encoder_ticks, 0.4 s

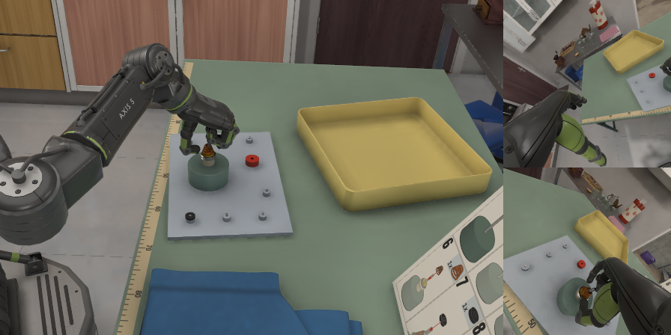R joints 62 61 -57 114 54 -77 47, 508 -273 71, 0 0 -100, 100 2 0, 20, tips 17 21 108, 18 67 109, 6 44 64, -10 42 57, -22 41 51. L joints 122 25 -79 105 88 -99 80, 426 36 320, 0 0 -100, -100 0 0, 96, tips 15 12 123, 21 -106 124, 4 -106 125, -13 -107 122, -28 -104 102. Torso joints 298. Base. Camera 241 -1106 674, 31 75 -59, 93 -36 4
2755,2739,1399,3342,2658,1173,2585,20,17,21,108,18,67,109,6,44,64,-10,42,57,-22,41,51,3434,2327,1145,3239,3045,917,2954,96,15,12,123,21,-106,124,4,-106,125,-13,-107,122,-28,-104,102,298,0,0,2048

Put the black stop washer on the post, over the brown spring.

2778,2743,1402,3346,2678,1156,2581,16,17,25,107,17,70,108,6,43,74,-10,41,63,-22,39,59,3434,2327,1145,3239,3045,917,2954,96,15,12,123,21,-106,124,4,-106,125,-13,-107,122,-28,-104,102,298,0,0,2048
